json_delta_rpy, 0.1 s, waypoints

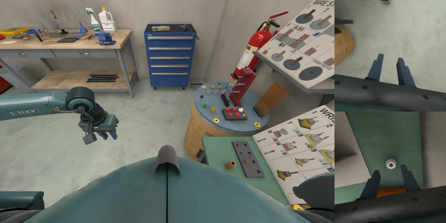R 51 -754 54, 1 -1 -100, 1 -100 1, 44. L 341 242 169, 0 0 -100, -1 100 0, 30. Base. Head 0 49. Camera 107 0 594, 66 0 -75, 0 -100 0

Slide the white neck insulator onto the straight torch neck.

{"right": {"position": {"x": -0.3, "y": -1.6, "z": -4.5}, "rotation": {"roll": -0.2, "pitch": 0.2, "yaw": 0.8}}, "left": {"position": {"x": -0.2, "y": 0.4, "z": 0.1}}, "base": {"forward": 0.0, "left": 0.2, "turn_left": 0.0}, "head": {"pan": -0.1, "tilt": -0.1}}
